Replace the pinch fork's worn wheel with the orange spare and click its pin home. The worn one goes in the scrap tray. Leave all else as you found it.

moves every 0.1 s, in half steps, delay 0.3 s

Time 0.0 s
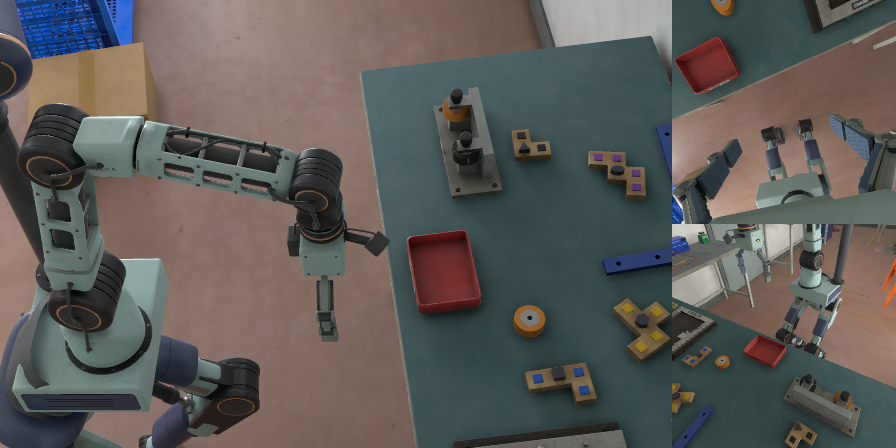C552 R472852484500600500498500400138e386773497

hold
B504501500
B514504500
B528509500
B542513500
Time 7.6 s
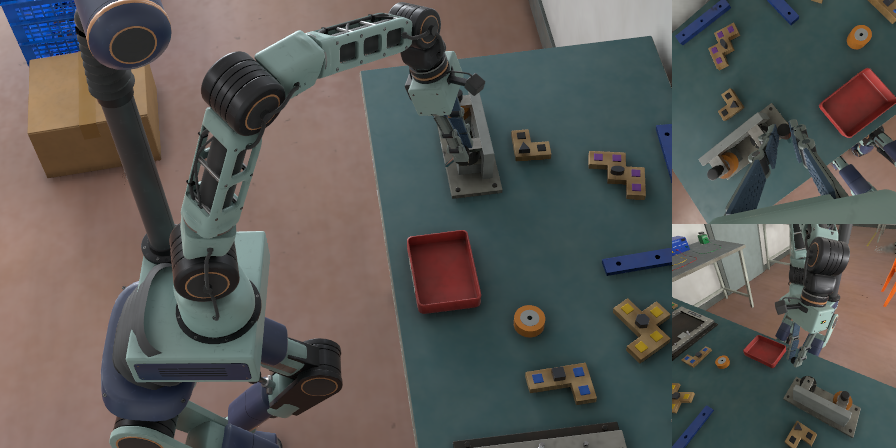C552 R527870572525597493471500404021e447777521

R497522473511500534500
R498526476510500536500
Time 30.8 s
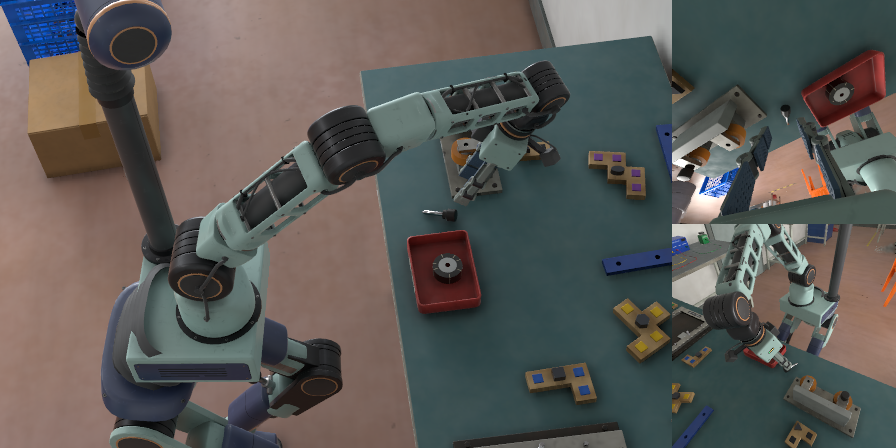C552 R529881559459590510477501403047e483799512

R500512500501502503500
hold
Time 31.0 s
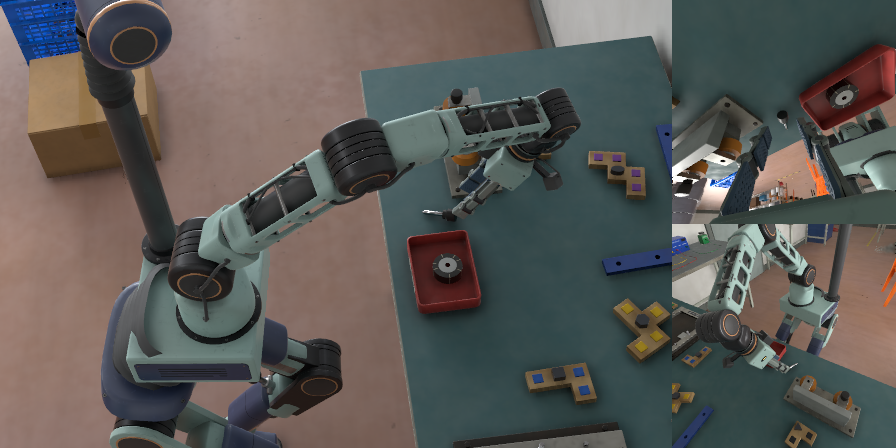C552 R529888558453587515471501404047e487803510

hold
hold
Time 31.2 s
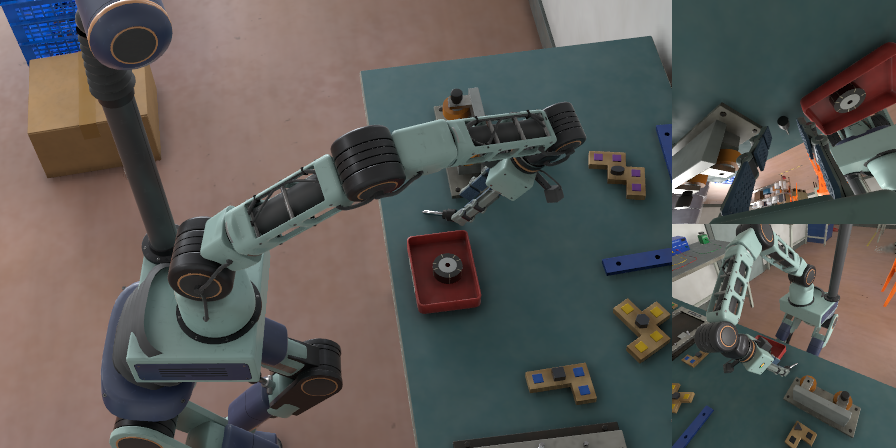C552 R529892558450585516469500405045e489805510

hold
R490518505500498500492
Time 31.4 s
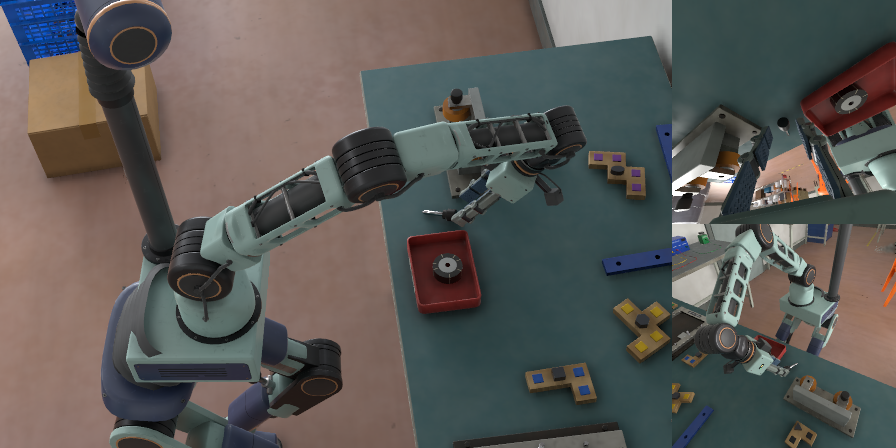C552 R529892558450585516469500405044e489806510

R479534510500498500487
R480534508
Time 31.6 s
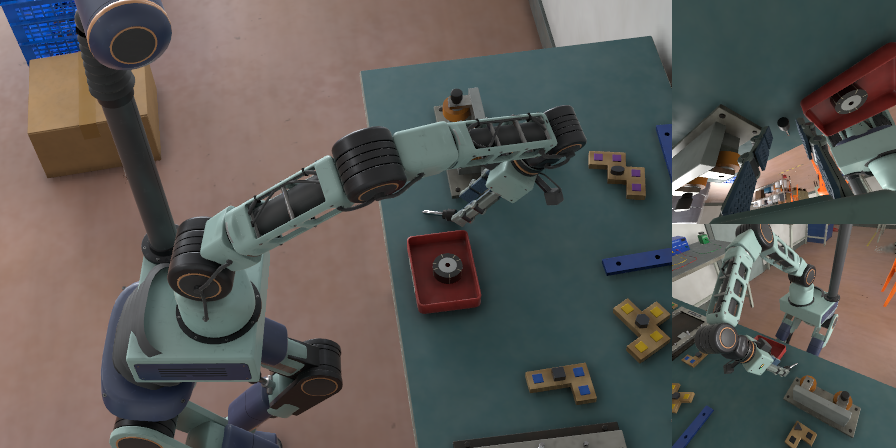C552 R529892558450585516469500405044e489806510

R486524503
R493512502
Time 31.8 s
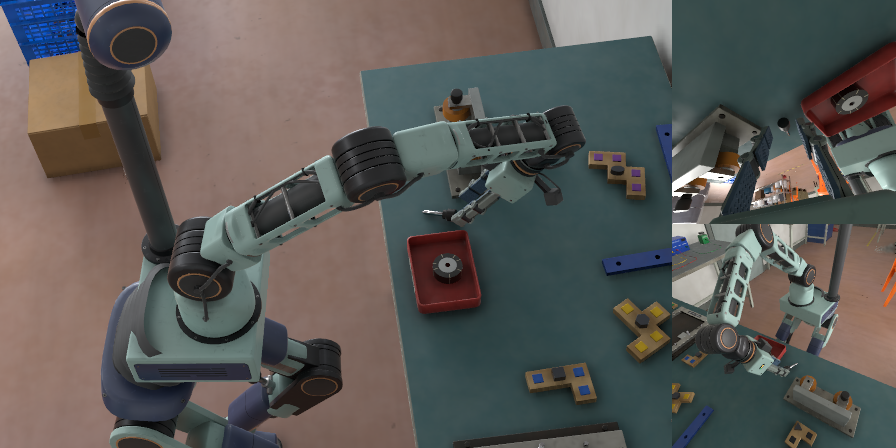C552 R528894558450585516470500405044e489806510

hold
hold
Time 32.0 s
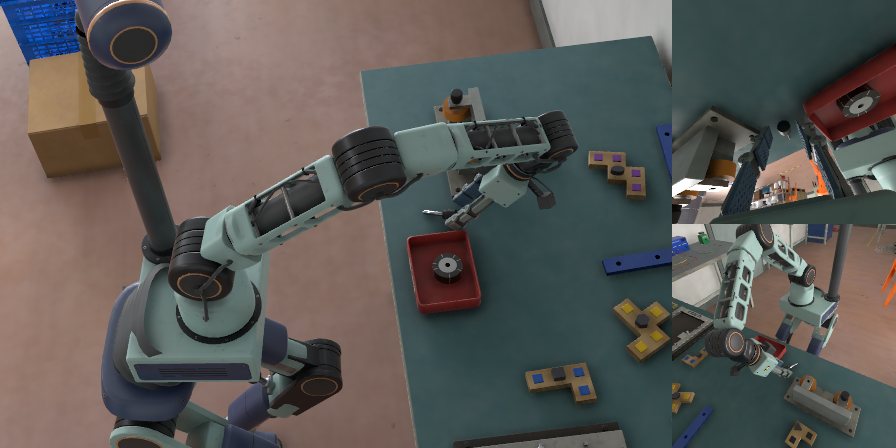C552 R526898559450585516470500405044e489806510

R500500500500500500469
hold
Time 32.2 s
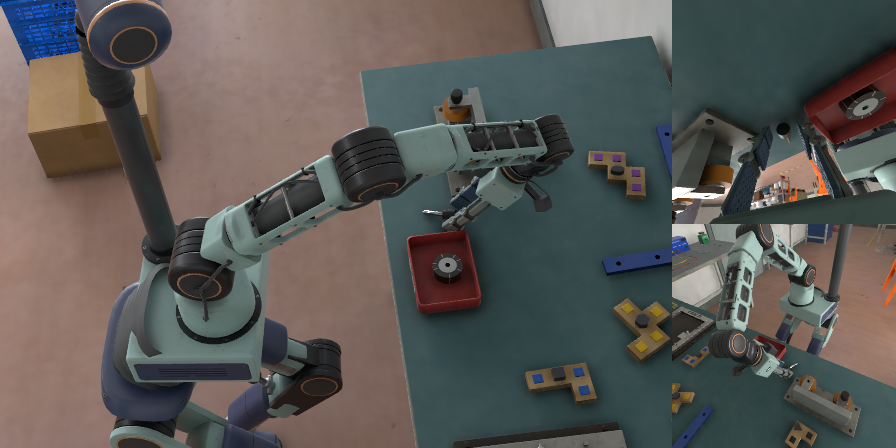C552 R525899559450585516470500405040e489806510

hold
hold
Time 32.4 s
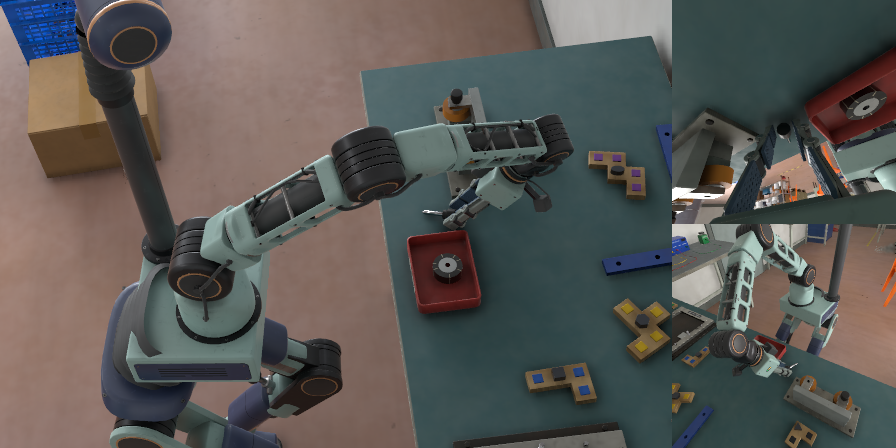C552 R525899559450585516470500405031e489806510

hold
hold
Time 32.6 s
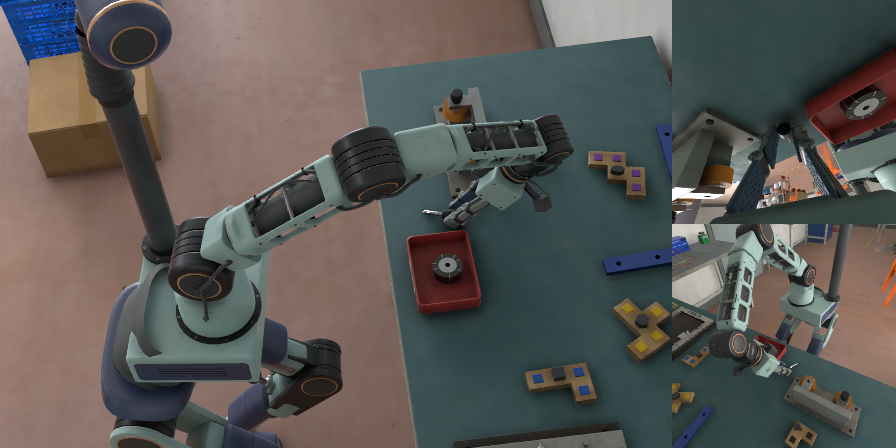C552 R525899559450585516470500405022e489806510

R502478501
R502454501498500495500
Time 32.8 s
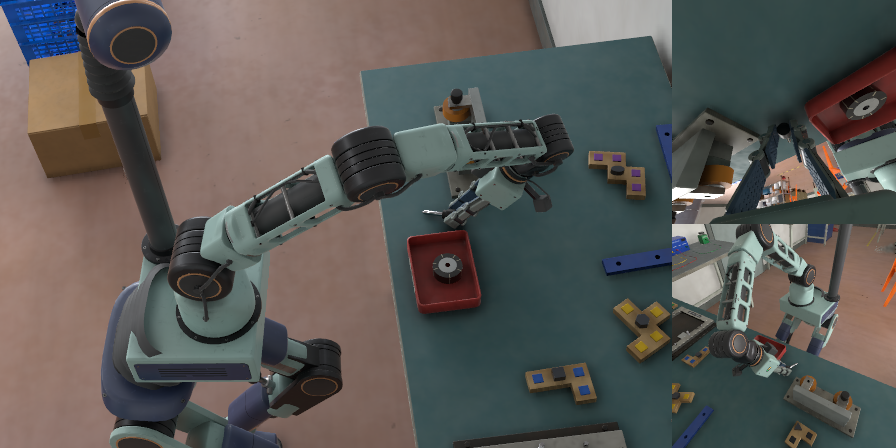C552 R525899559450585516470500405022e489806510

R502440501494500483500
R502436501491498473500
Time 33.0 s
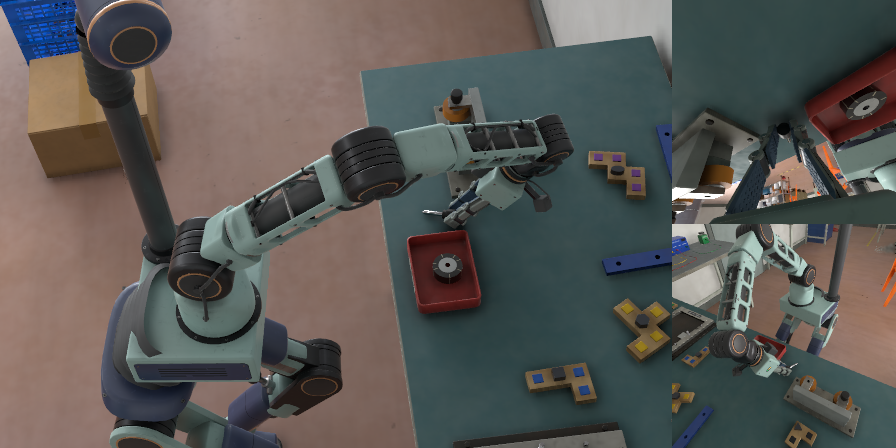C552 R525899559450585516470500405021e489806510

R503434499490498469500
R502434501489500466500
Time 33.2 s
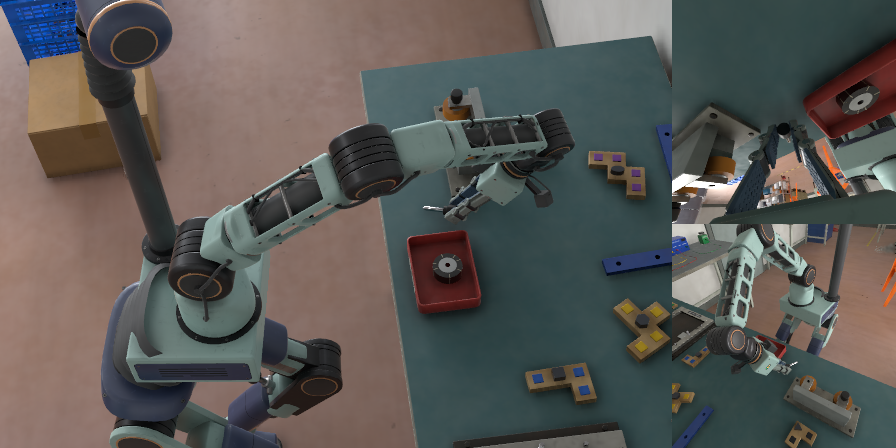C552 R525895559451586515470500405021e487803510

R502438507489500466500
R503444514489498466500
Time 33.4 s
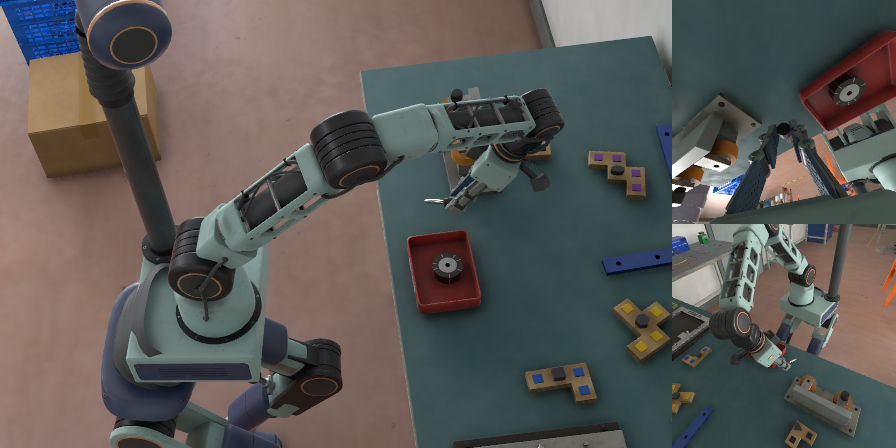C552 R525888559460591512470500405021e480796511

R503454520489498466500
R501464526489500466500
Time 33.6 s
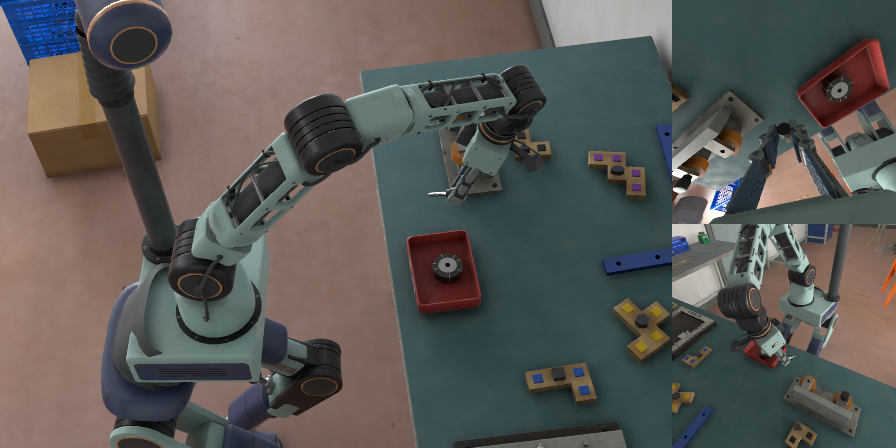C552 R526880559473596508470500405021e471789513

R502474529489500466500
R504480529490500464500
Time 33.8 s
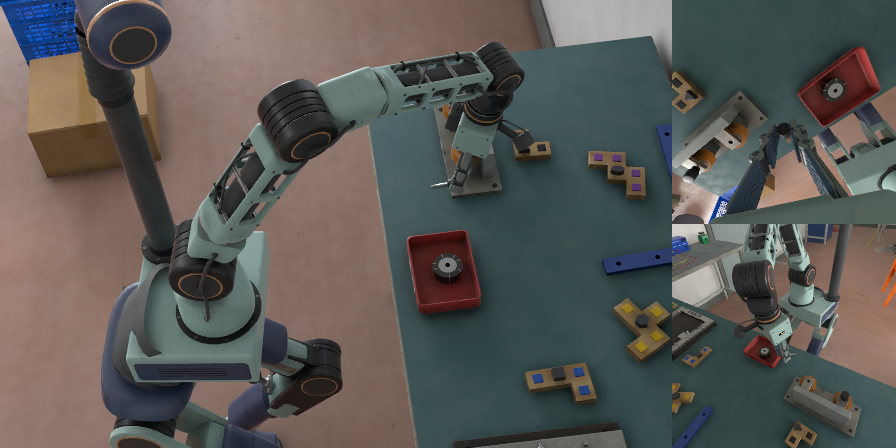C552 R526874561485599504471500404021e463784514

R504482531490500464500
R502484535490500464500
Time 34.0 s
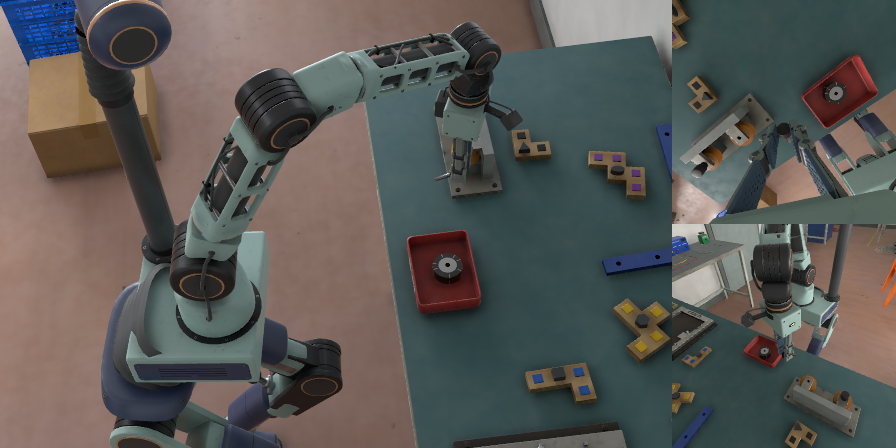C552 R526870564498600500471499404021e456780516

R503488539489500466500
R502490541489500466500
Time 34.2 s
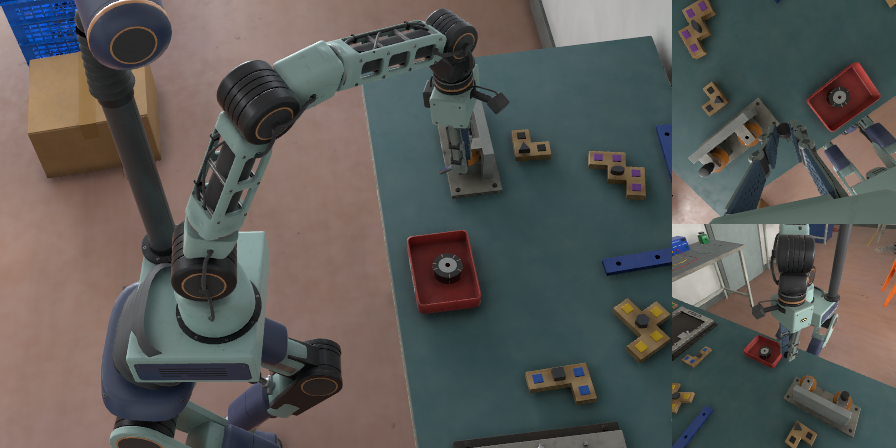C552 R526868567512599496471499404021e450778518

R501492543489498466500
R501492543490498464500
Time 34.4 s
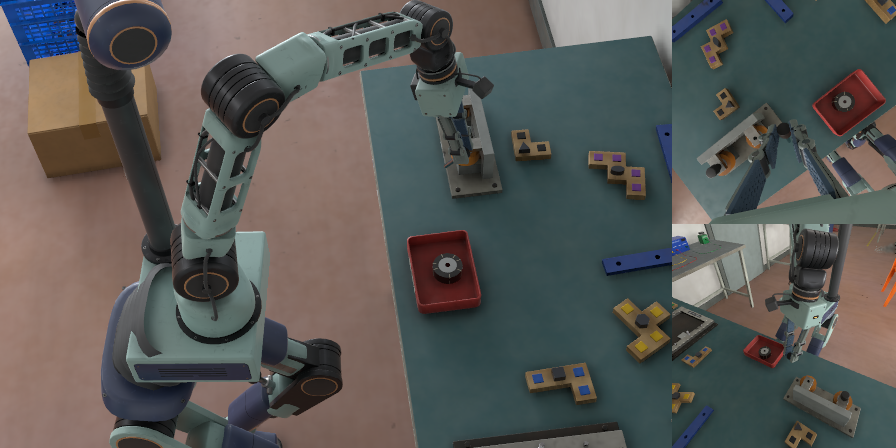C552 R527866570525596492471500404021e446777520

R501492545492500465500
R501494543491500467500e510506525
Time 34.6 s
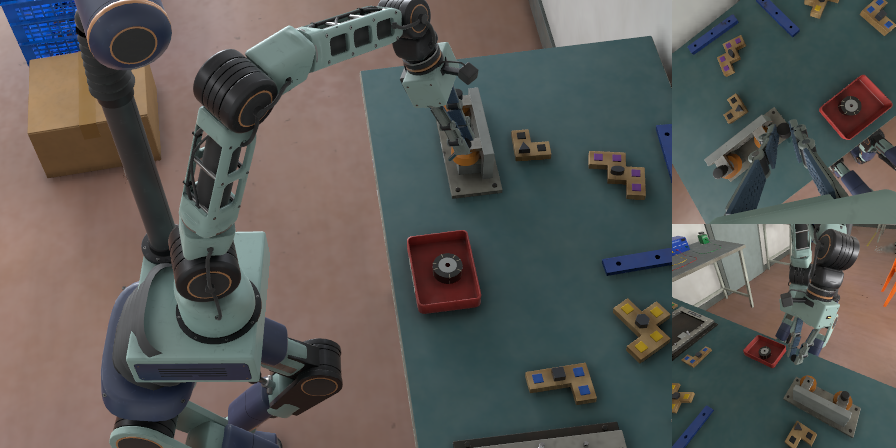C552 R527865575537592488470499404021e443776522

R502500535490500469500e516508527
R501506526491500471500e513510528
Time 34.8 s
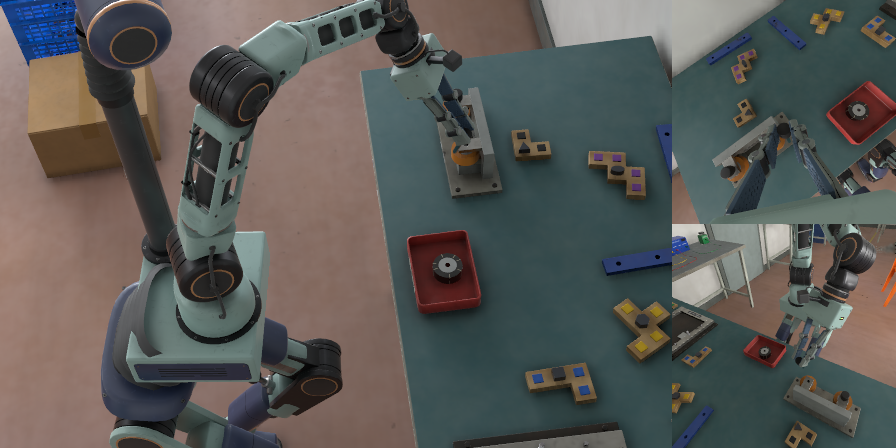C552 R527864580549586484471499404021e442776525

R500508517495498479500
R500510506498498489500
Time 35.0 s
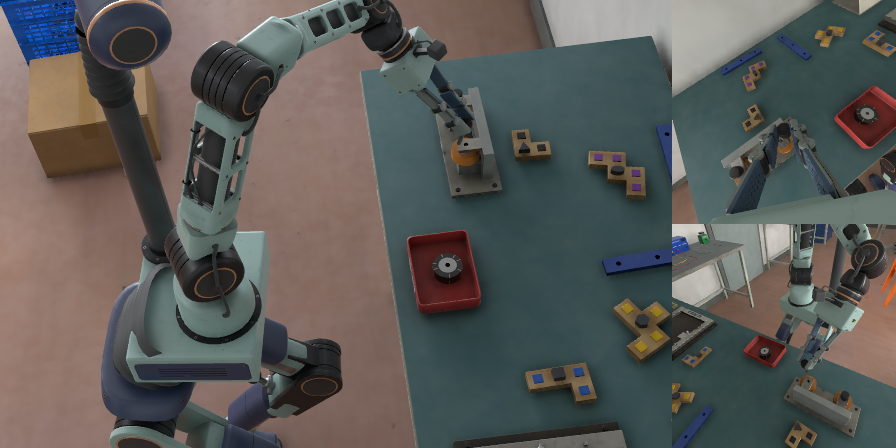C552 R527863585560578482471500404021e443777528

R500506500499500496500
hold
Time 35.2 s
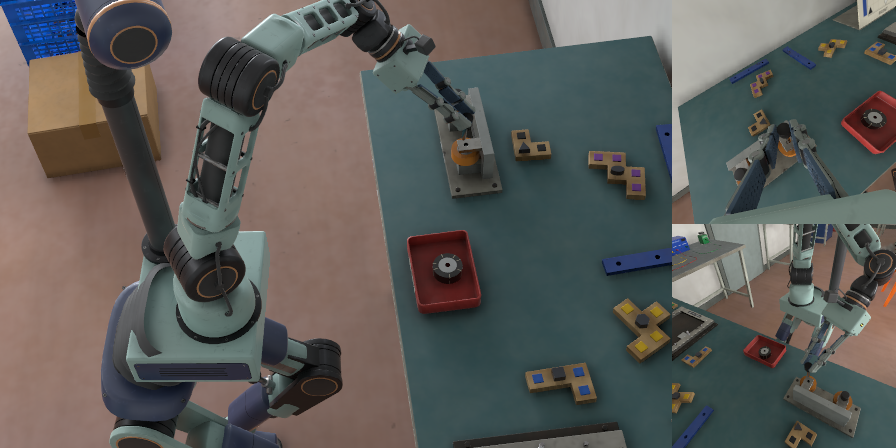C552 R527864587568570479471500404021e445778531

hold
hold
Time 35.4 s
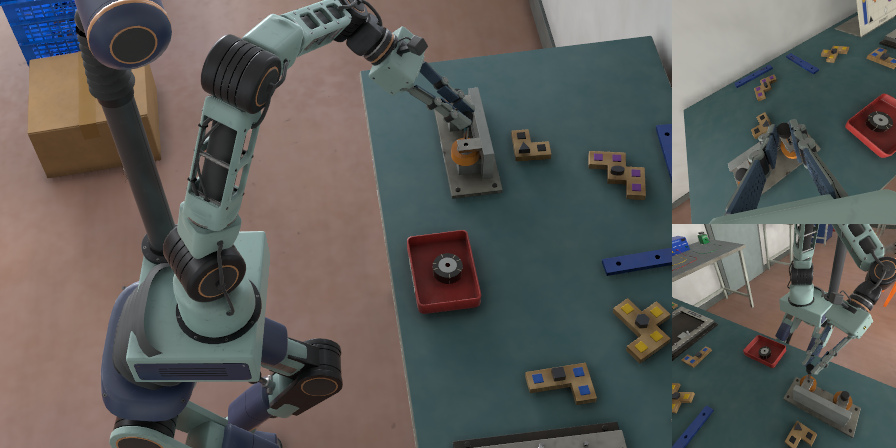C552 R527865588572567479472500404021e445779532

hold
R500508500498502499500
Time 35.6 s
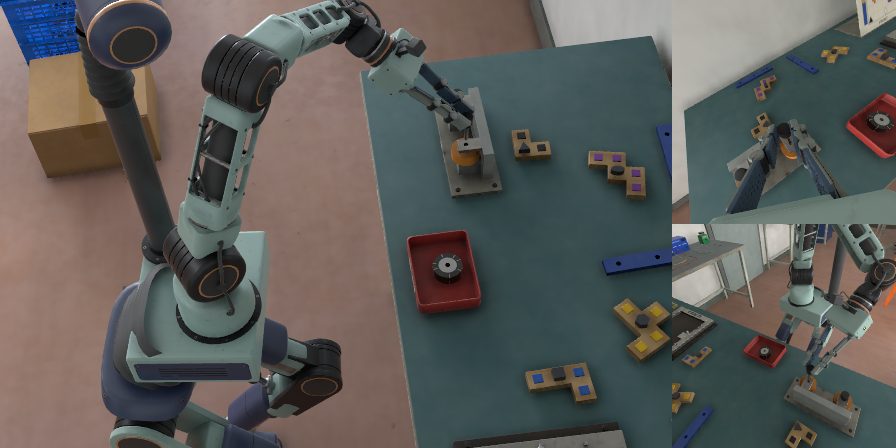C552 R527865588572566479472500404021e445779532

R501516498
R501522498
R500522500
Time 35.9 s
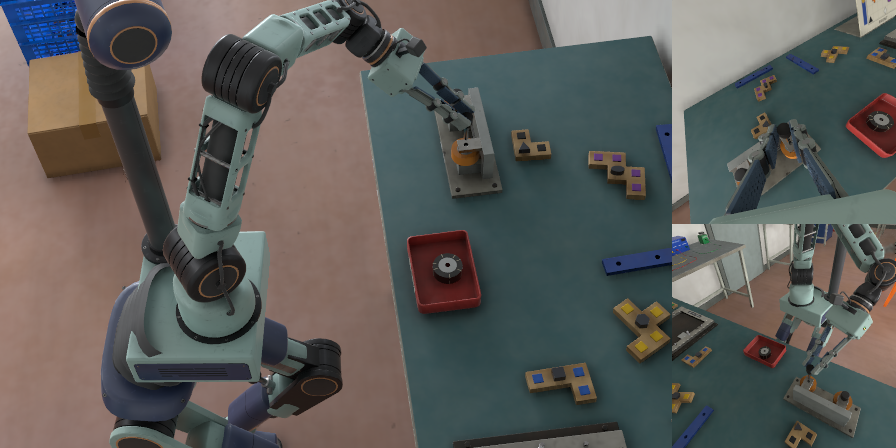C552 R527865588572566479471500404021e445779532

R500524500
R500528500
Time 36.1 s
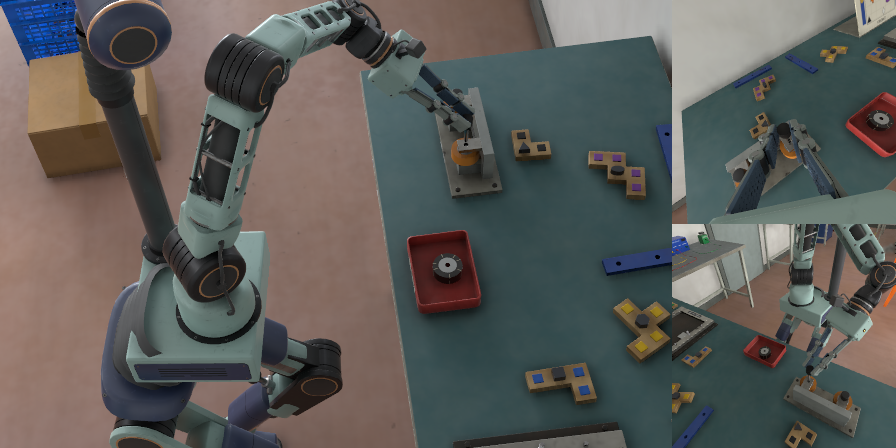C552 R527867588572566478471500404021e446779533

R500530500
R500532500
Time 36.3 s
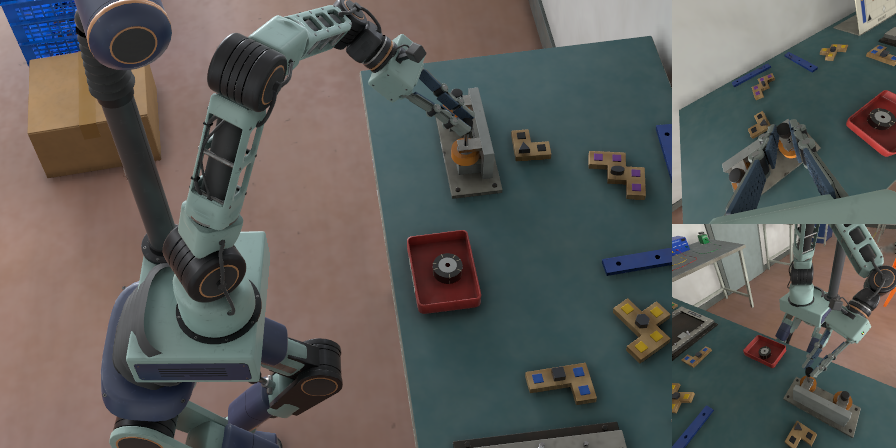C552 R527869588572566478471500404021e447780534

R500536500
R500540500
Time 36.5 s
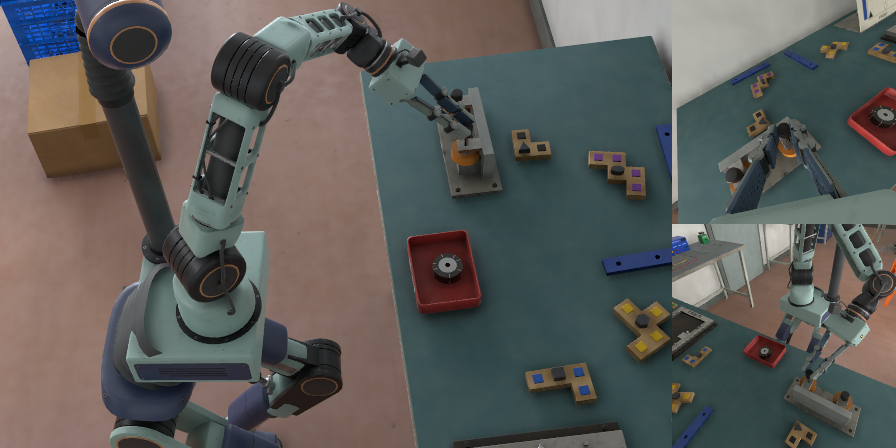C552 R527872588572566478471500404021e448781535

R501540498
R501534498
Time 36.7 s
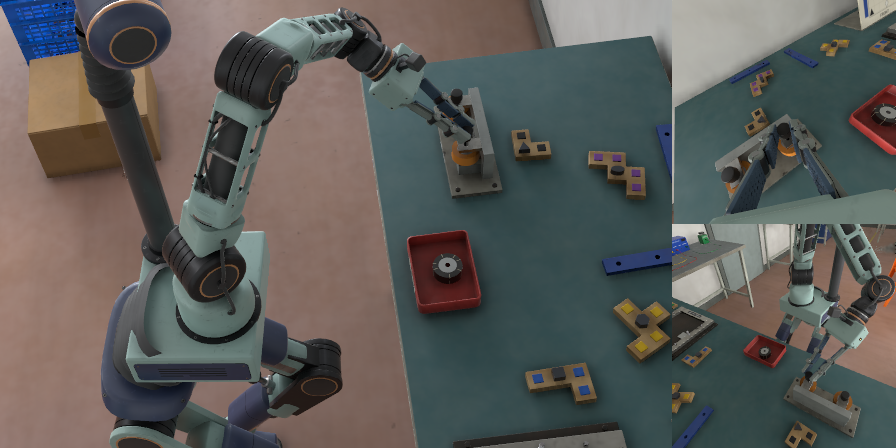C552 R527875588573565478471500404021e450781536

R501528498
hold
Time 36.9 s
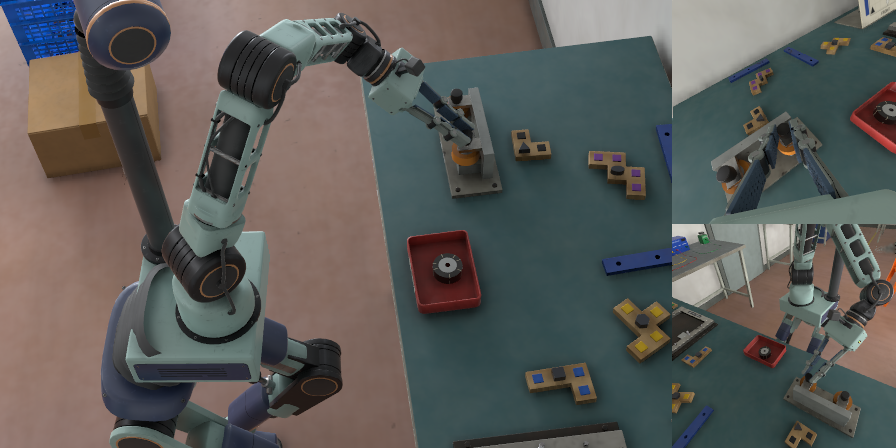C552 R527878588573565478471500404021e451782537

hold
hold
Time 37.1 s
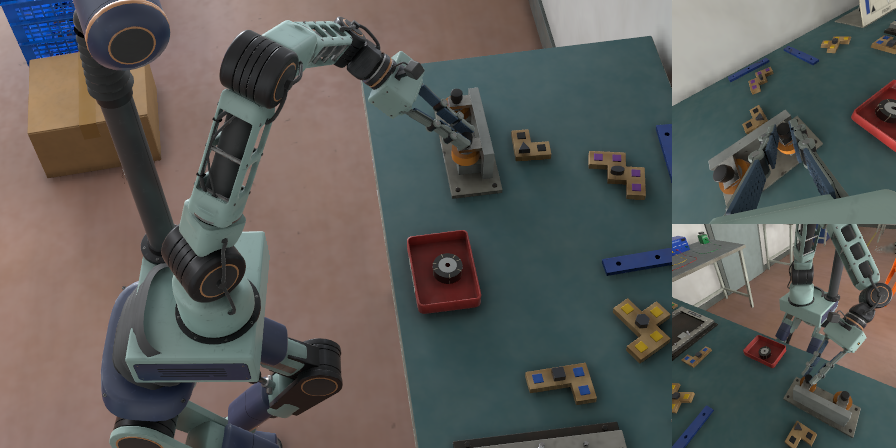C552 R527879588574564478471501404021e451782538

R501518498
R501508498
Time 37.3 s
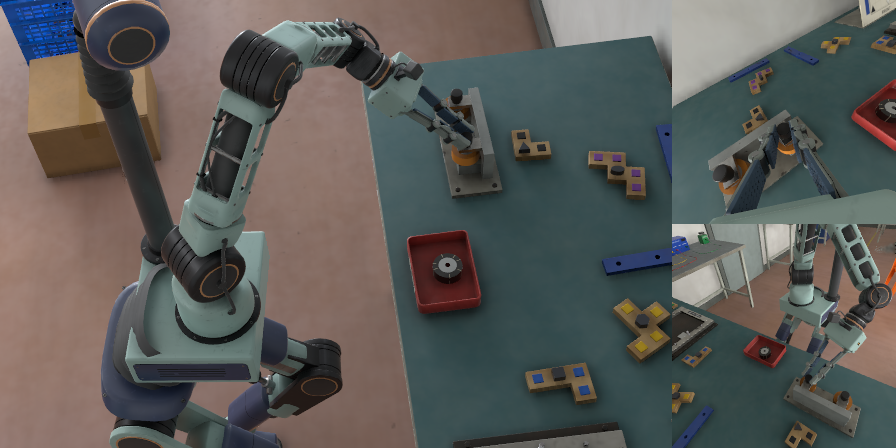C552 R527879588574564478471501404022e451783538

R501502498
R501498498
hold
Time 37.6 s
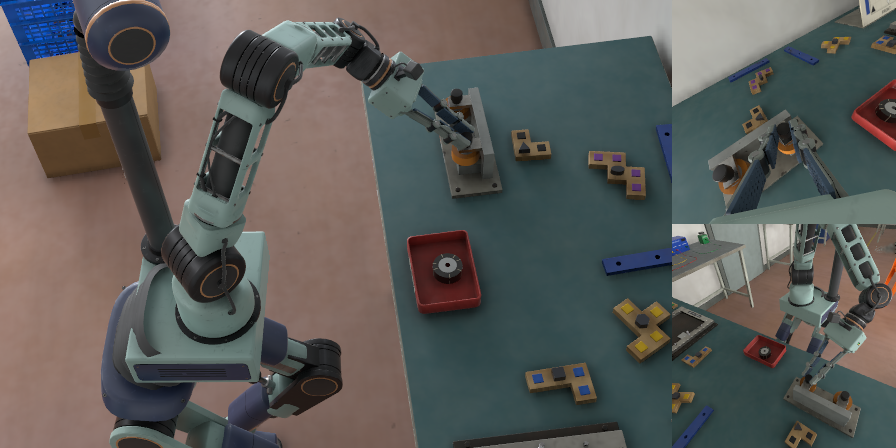C552 R527879588574564478471500404021e451783538

hold
R501500498498502499523
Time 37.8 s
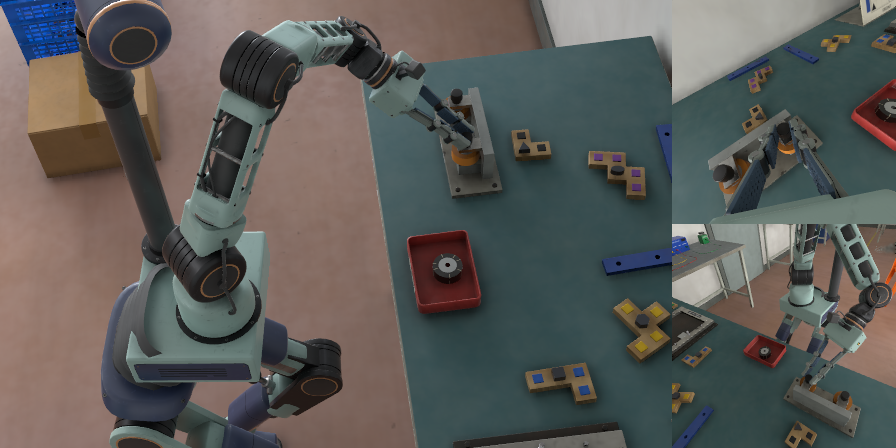C552 R527879588572565478471500404022e451782538

R498498499
R486486503
